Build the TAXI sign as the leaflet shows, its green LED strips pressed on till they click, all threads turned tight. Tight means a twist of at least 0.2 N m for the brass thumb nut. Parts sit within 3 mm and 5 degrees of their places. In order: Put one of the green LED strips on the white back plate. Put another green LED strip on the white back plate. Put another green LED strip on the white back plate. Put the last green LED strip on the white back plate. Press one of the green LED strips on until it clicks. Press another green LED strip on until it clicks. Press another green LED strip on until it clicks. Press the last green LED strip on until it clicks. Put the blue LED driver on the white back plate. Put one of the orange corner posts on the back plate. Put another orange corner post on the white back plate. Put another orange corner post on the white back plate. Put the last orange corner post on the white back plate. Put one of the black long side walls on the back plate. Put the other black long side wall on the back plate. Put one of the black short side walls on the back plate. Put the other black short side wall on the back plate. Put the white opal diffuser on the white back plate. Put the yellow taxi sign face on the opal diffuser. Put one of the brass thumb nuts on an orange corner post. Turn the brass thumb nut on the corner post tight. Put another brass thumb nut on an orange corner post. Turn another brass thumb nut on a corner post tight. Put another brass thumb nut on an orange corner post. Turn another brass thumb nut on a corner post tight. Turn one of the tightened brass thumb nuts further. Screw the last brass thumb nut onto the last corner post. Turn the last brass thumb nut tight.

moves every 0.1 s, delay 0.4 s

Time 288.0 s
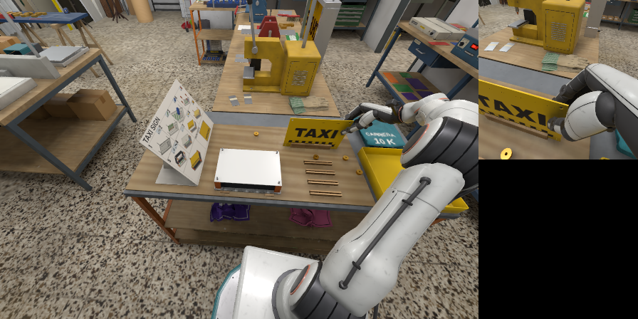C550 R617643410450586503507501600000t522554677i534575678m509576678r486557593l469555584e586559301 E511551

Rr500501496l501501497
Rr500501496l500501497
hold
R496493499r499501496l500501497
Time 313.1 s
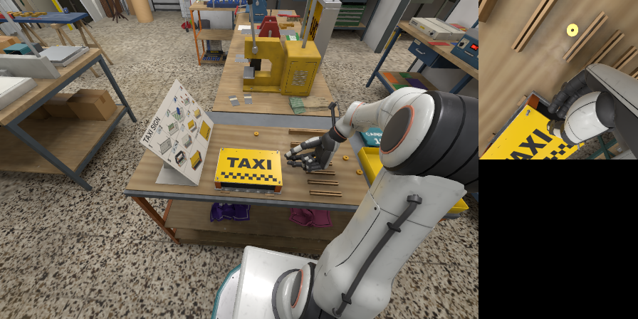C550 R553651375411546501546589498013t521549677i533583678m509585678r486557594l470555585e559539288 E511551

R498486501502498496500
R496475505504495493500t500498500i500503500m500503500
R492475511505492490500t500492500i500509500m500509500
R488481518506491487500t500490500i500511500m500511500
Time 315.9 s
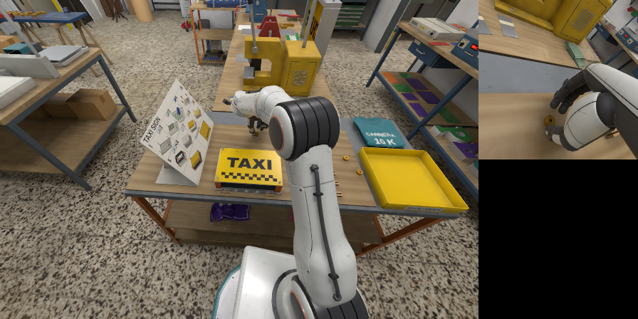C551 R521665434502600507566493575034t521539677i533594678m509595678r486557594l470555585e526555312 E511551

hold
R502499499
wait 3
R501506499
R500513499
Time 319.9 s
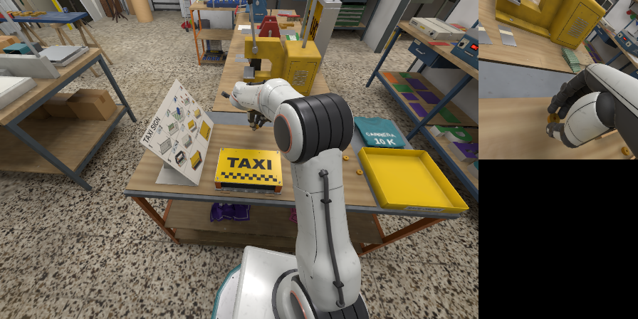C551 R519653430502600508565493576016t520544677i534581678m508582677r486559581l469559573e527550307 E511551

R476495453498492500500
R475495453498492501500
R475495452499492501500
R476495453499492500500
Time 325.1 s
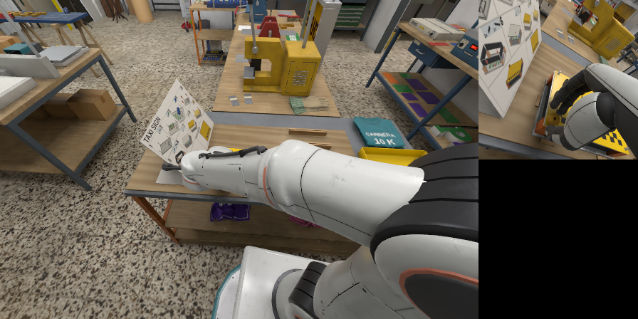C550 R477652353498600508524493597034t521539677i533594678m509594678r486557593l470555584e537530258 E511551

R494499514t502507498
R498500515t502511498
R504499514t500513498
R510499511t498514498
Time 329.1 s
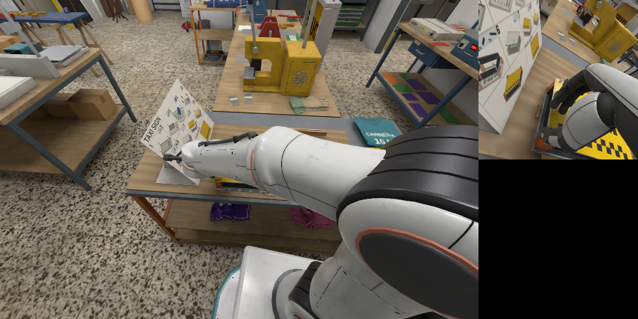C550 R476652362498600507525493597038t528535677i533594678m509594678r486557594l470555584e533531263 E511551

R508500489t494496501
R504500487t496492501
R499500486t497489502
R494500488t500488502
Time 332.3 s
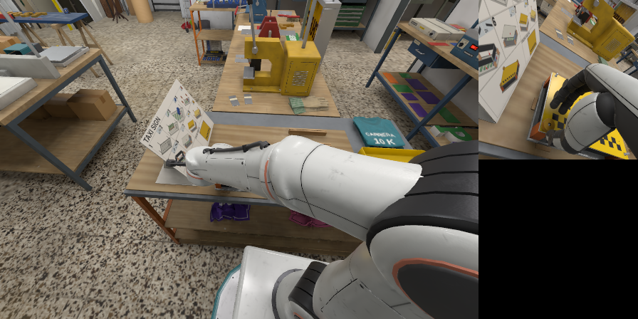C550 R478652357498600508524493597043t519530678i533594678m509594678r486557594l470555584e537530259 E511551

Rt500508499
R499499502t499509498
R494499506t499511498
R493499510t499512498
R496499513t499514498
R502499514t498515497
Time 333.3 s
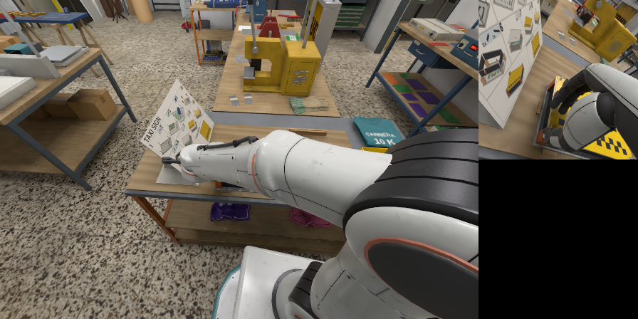C550 R475652360498600507524493597039t525533678i533594678m509594678r486557594l470555584e533531262 E511551

R512499495t499494501
R509499491t501492502
R506499488t502492502
R501500486t501489502
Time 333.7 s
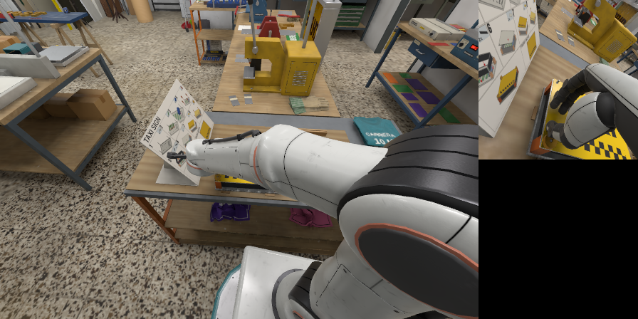C550 R478652364498600507525493597026t521547675i533594678m509594678r486557594l470555584e534531263 E511551

R495500486t501487502
R490501487t503486503
R485501487t506484503
R485503489498500498500t509485503
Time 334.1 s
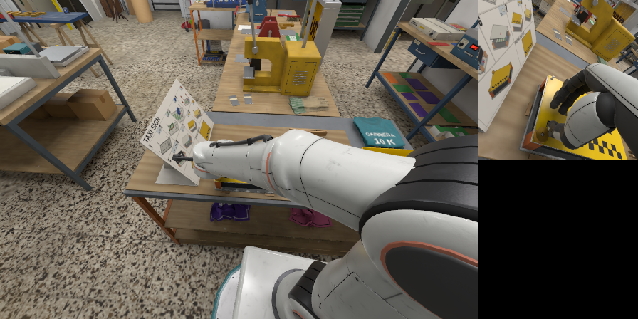C550 R482652361498600508525493597025t520548675i533594678m509594678r486557594l470555584e537530259 E511551

R489507492497501494500t510492502
R495506495497501494500t501503500
Rt498507499
Rt497507499
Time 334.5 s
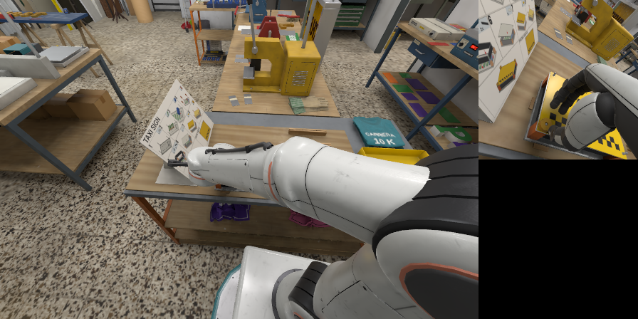C550 R479652356498600508524493597035t515538676i533594678m509594678r486557594l470555584e537530258 E511551

Rt498504499
hold
Rt500506500i500494500m500496501
R501499500500499500500t500505500m500496500
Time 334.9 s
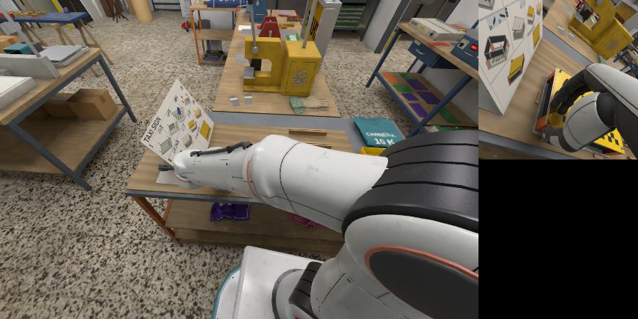C550 R476654353505600505525494597038t523534677i533594678m509594678r486557594l470555584e533531261 E511551

Rt500505500i500494500m500495500
Rt500505500i500494500m500494500
Rt499500500i500494500
Ri500494500m500495500
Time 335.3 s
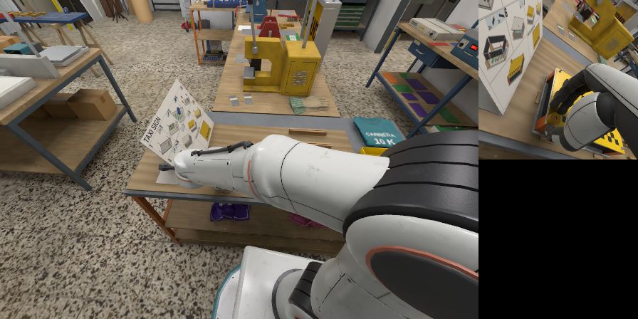C550 R476654353505600504525494597032t522539677i533593678m509593678r486557594l470555584e533531261 E511551

Ri500493500m500494500
Ri500499499
R501500499500508501500t500506499i500496499m500498499
R501500499500520501500t501515496i499493497m500496497r500500497l501501498
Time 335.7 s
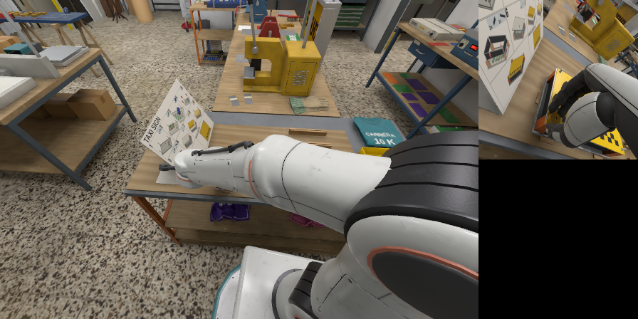C550 R476654353505600504524495597021t522543677i533584679m509586678r486557594l470555584e533531261 E511551

R500500499501532501500t502522494i498488496m500492495r500500496l501501496
R500500500502541501500t503524493i497488496m500489495r500500496
R501500500502546502500t505523493r500500496l501501496
R501500500501547502500r500500496l501501497
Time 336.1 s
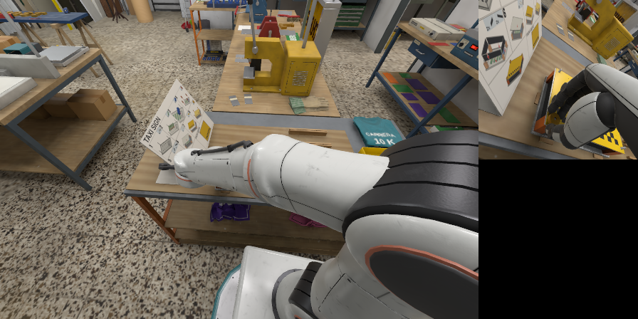C550 R476653353505600504529495596019t521542677i534582679m509582679r486557594l470555584e533531262 E511551

R501500500501548502500t507522493m499488494r500500496l500501497
R500500500501548502500r500501496l500500497
R500500500501548502500t509522493r500501496l500501497
R501500500501548502500
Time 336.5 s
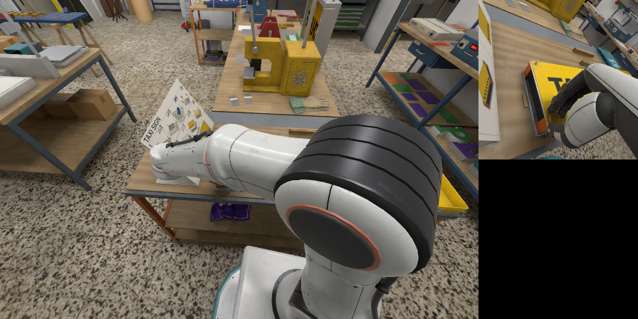C550 R477653353504600505576493565015t518545676i534579678m509583678r486557589l470557580e520535271 E511551

R501500498501545502500t507520494m498485493r499501497l500501497
R500501497501538502500
R499501496500526502500t500518495i499495498m499484494r499502498l500501498
R498500495499512502500t497514495m499485494r500502498
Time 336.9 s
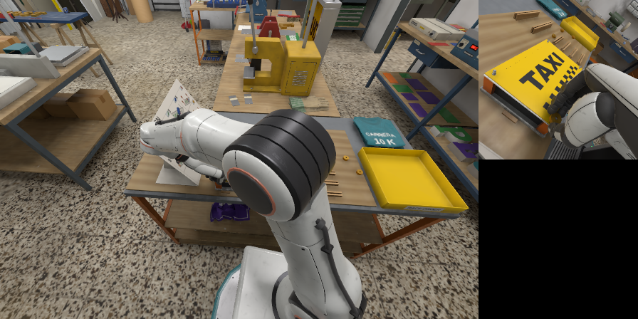C550 R477653354505600505600495498014t520546676i534578678m510585678r486558584l470558576e509543284 E511551

hold
R497501495t497515495i499498499m499482493r500502499
R497501495500501501500
Rt496515495m499484494
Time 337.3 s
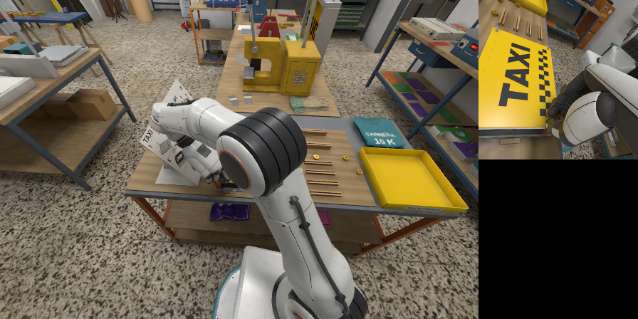C551 R477653354506600505584497446008t526551675i533573676m509587678r486559581l469559573e506549294 E511551

hold
Rt498508498i500498499m499492497
Rt501500500i501500500m501500500
Rt500499500i500501500m501501500
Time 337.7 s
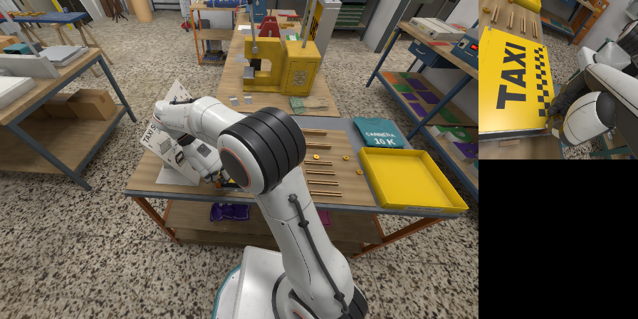C551 R477653354506600504583497444010t526550675i533574677m510587679r486561579l469560572e506549294 E511551

Rt499498500i499502500m500501500
Rt499498500i499501500m500501500
Rt499497500i499501499m500502500
Rt497493500i500510499m499505499r500497504l501498504
Rt496494501i500514500r500498504l500498504
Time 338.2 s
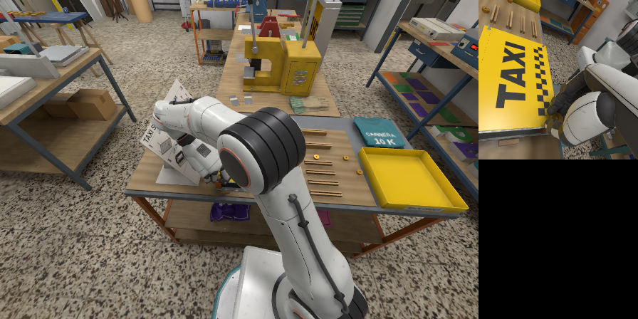C550 R477653354506600504583498444013t527548676i534577677m510589679r486561579l469560572e506549294 E511551

Rt496497501i499513500m499504500r500497509l501497508
Ri499506501m500499500r500499506l500499505
Ri500499501l500500504
Rm500498500r500500503l500500502
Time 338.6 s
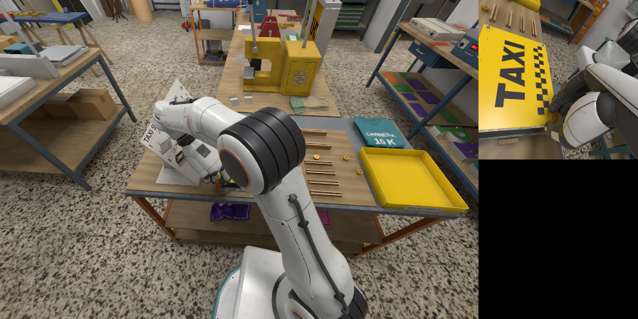C550 R476654353505600504582498443025t525543676i534585677m509592678r486559582l469558574e506549294 E511551

Rl501500502
Rt499500500i500498500r500500503l501500502
Rr500500503l501500502
R501499500500493500500r500499502
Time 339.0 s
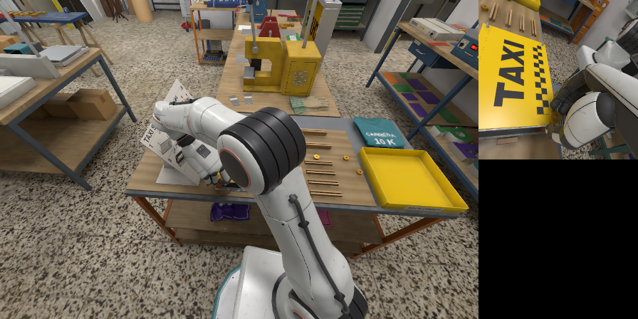C550 R476654353505600504583498444030t522541677i533593678m509592678r486558589l469557581e506549294 E511551

R501499500499480500500l500499501
R501500498499468499500
R500499498499459498500i500501500
R500499499499455498500
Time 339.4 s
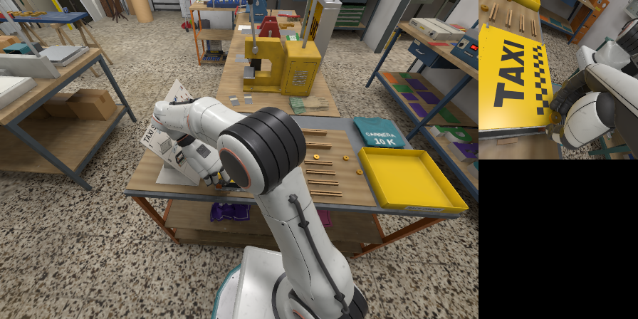C550 R476654353505600504583498445029t521541677i534591678m509592678r486558593l470556584e506549294 E511551

R501499499498453498500
R501499499498452497500
R501499499499453498500
R500499499499453498500
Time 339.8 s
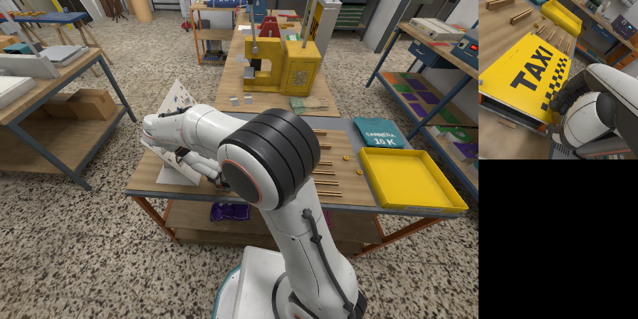C550 R477654353505600504600496493029t521541677i534591678m509592678r486557593l469555584e508545287 E511551

R501498498499453498500
R500499498499457499500
R501499499499464500500
R501499499500475500500t500505500i500494500m500495500
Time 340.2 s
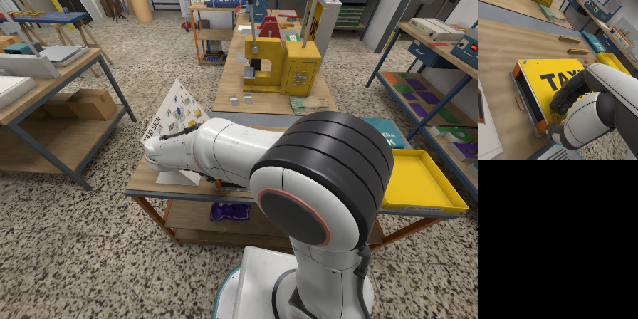C550 R477654354505600503578494562029t521541677i534592678m509592678r486557593l469555584e517536274 E511551

R501499499500488500500
Rt500505500i500494500m500495500
Rt500499500i500494500m500495500
Ri500494500m500495500
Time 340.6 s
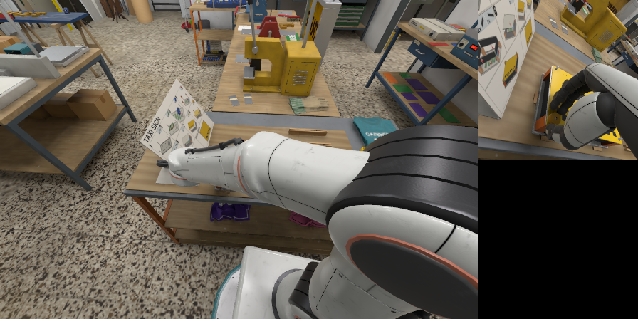C550 R476654353506600503529495595029t521541677i534592678m509592678r486557593l469555584e531531263 E511551

Ri500493500m500500499
Rt500508498i499497499m500498499
Rt501518495i499495497m500495497r500501497l501501497
R501500499501507501500t502523493i498492496m499491496r500500496l501501496
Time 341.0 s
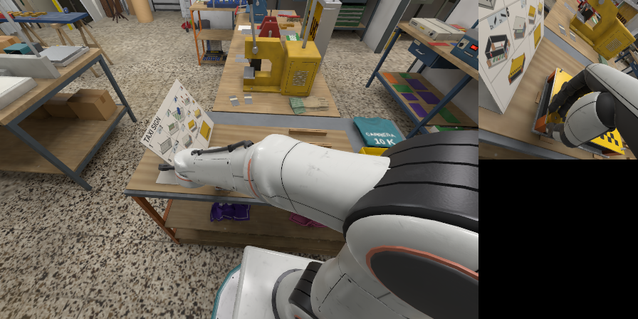C550 R476654353505600504524495597020t521543677i534584679m509585678r486557593l469555584e533531261 E511551

R501500500501520501500t501518495i498493497m499493497r500500496
R501499501501532501500i498492497r500500496l501501496
R501499501501542502500t503519495i498491497m500492497r500500496
R502500500502547502500t506522494i498491497m500490496r499501496l501501497
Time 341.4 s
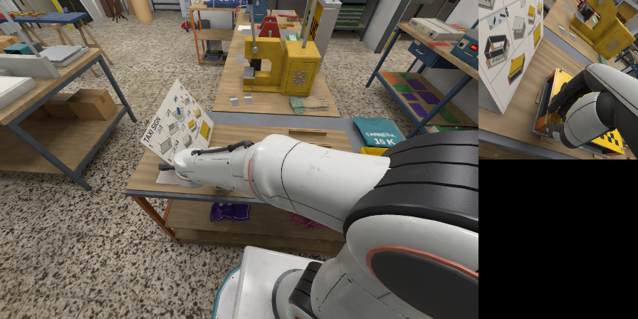C550 R476654353505600504525495597017t521545676i534582678m509584677r486557592l470556582e533531261 E511551

R501500500502548501500t508523493i498491497r499501496l500501497
R501500500501548501500t510523493r500501496l500501497
R501500500501548502500t511522493r500501496l500501497
R502500500501548502500
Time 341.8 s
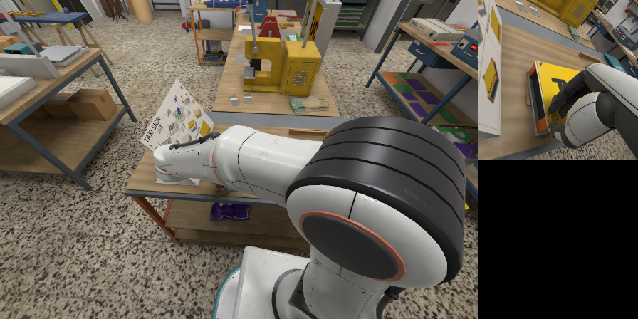C550 R476653353504600504570494571015t516546676i534580678m509584678r486557586l470557578e524533268 E511551

R502501498501548502500m499487494r499502498l500501498
R502501498501545502500
R501500497500538502500
R500500497500526502500t502520494m500485494r500502499
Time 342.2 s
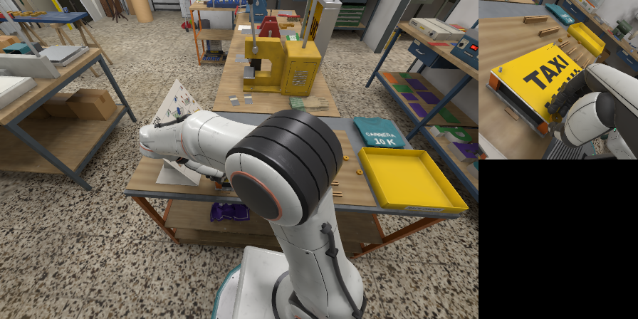C550 R476653353505600505600495507015t518547676i534580677m509586678r486558582l470559574e511541281 E511551

R499500496500512502500
Rt500518495i499497499m500486495
R498500495499501501500
hold
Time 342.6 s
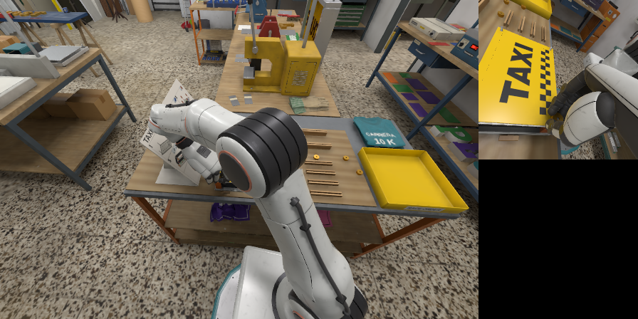C551 R477653354506600505586497449011t525550675i533576676m508587678r486560580l469560573e506548292 E511551

Rt499518494m499484493
R499501495t500509497i499498499m499491497
Rt501500500i500499500m500499500
Rt500499500i500501500m500501500
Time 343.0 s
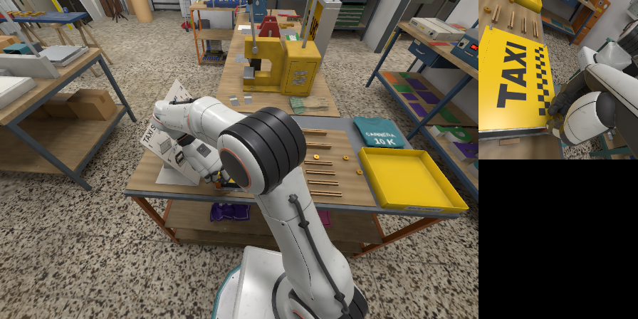C551 R477653354505600504583498444011t524550676i533576677m509588679r486561580l469560572e506549294 E511551

Rt500499500i500502500m500502500
Rt500498500i500503500m500502500
Rt500498500i499503500m500503500
Rt499494500i500510500m500506500r500497504l501497503
Rt497493500i500511500r500496505l500498504
Rt497496500i499511500m499500499r500498510l501498508
Rt498500500i499504500r500499508l500499505
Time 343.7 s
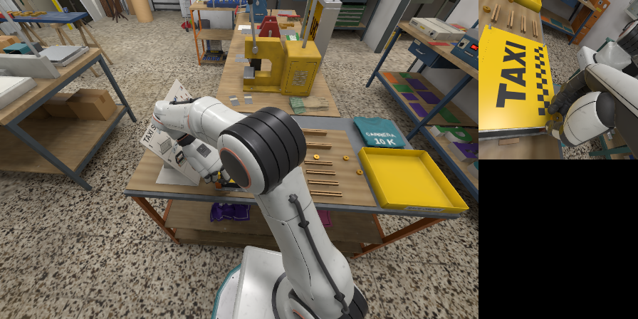C551 R477653353505600504583498444017t524547676i534581677m509590678r486561580l469560572e506549294 E511551

Ri500499501m500497500r500500506
Rr500500503l500500502
Rr500500503l501500502
Ri500499500l501500502
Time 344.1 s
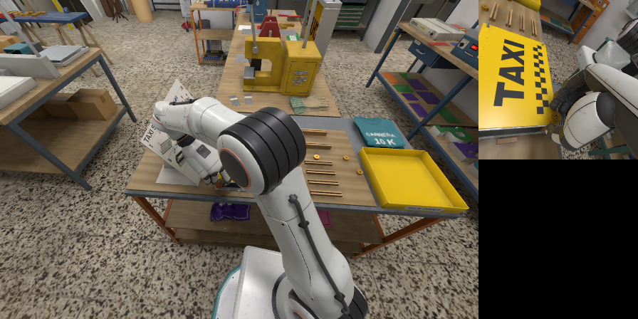C550 R476654353505600504583498444032t522540676i534593677m509595678r486558586l469557577e506549294 E511551

Rl501500502
R501499500500493500500
R501499500499480499500l500499502
R501500499499467499500
R500499498499456498500
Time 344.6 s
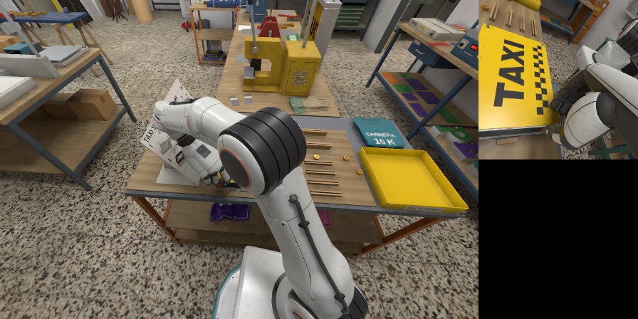C550 R476654353505600504583498444029t521541676i534592678m509592678r486557594l470556582e506549294 E511551

R500499498499456498500
R500499499499461498500
R501499499499473499500t500505500i500494500m500495500
R501499499500489499500
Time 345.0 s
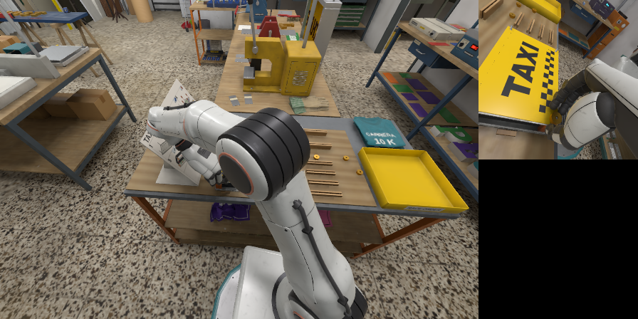C550 R477654353505600503595497470029t521541677i534591678m509591678r486557594l470555584e507546289 E511551

R500499500501497500500t500504500i500494500m500495500
Rt500499500i500494500m500495500
R501499499500501500500i500494500m500499500
R501500499t500501499i500498499m500499499
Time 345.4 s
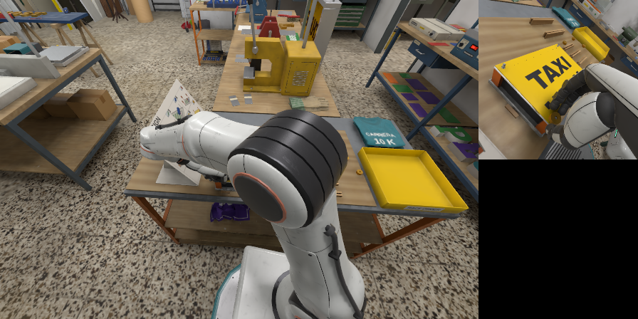C550 R476654353505600503597495525026t521542677i534590678m509590678r486557594l469555585e512540280 E511551

Rt501510498i499496498m499496498r500500498l501500498
Rt502518495i498492496m499491496r500500496l501501496
R501499499501508500500i498492497r500500496
R501499499501521501500t501515496r500500496l501501496
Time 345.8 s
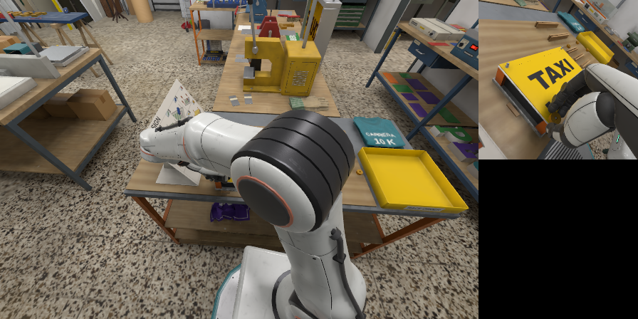C550 R476653353505600504596494528020t521543677i534583679m509586679r486557594l469555585e512540279 E511551

R501499500501533502500m500493497r500500496l501501497
R501499500502543502500t503515496m500492497r500500496l501501497
R501500499502545502500r500501496l500501497
R501500499501538502500t507517495i498492497m500490496r500501496l500501497
